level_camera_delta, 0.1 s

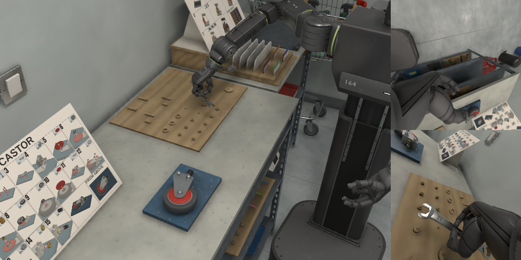R 23 861 1337, 0 100 0, -92 0 -40, 3, tips 15 27 90, 16 47 92, 5 38 53, -9 36 47, -18 35 42. L 396 777 745, -100 0 -7, 0 -100 0, 40, tips 13 -13 104, 20 -65 105, 5 -65 105, -8 -33 56, -18 -33 50. Base. Camera 938, 0 61 79, 100 0 0

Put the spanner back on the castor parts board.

R502500502500501500497t501508495i501493497m500499501r500500500l501499501 L500500499500500500500t500500500i500500500m500500500r500500499l500500500 B499499503
